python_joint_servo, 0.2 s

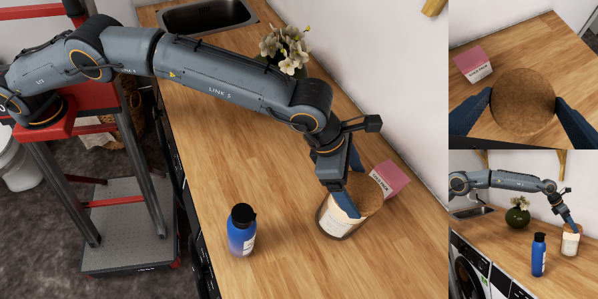R joints -63 55 44 0 46 0, 442 842 189, 26 51 -82, 89 -45 0, 108. Torso joints 741. Camera 695 526 769, -58 4 -82, 12 99 -3
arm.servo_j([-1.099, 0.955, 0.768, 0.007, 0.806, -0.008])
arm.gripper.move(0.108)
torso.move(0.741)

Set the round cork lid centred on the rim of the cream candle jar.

arm.servo_j([-1.099, 0.956, 0.777, 0.007, 0.797, -0.008])
arm.gripper.move(0.100)
